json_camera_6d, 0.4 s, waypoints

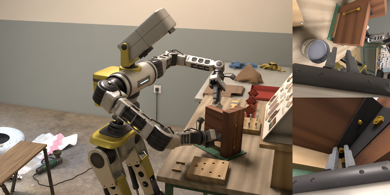R 378 196 1759, 88 5 47, 45 -40 -80, 16. L 381 4 1961, -16 85 -49, -57 -49 -66, 24. Base. Camera 1667, 0 -94 -33
{"right": {"position": [0.378, 0.196, 1.759], "rotation": [-0.142, -0.916, 0.375, 0.448, -0.397, -0.801], "gripper": 0.016}, "left": {"position": [0.381, 0.004, 1.961], "rotation": [0.803, -0.175, -0.570, -0.573, -0.491, -0.656], "gripper": 0.024}, "base": [0.000, 0.000, 0.000]}

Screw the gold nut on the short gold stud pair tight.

{"right": {"position": [0.378, 0.200, 1.761], "rotation": [-0.334, -0.479, 0.812, 0.109, -0.875, -0.471], "gripper": 0.016}, "left": {"position": [0.381, 0.004, 1.961], "rotation": [0.803, -0.176, -0.570, -0.573, -0.491, -0.656], "gripper": 0.024}, "base": [0.000, 0.000, 0.000]}
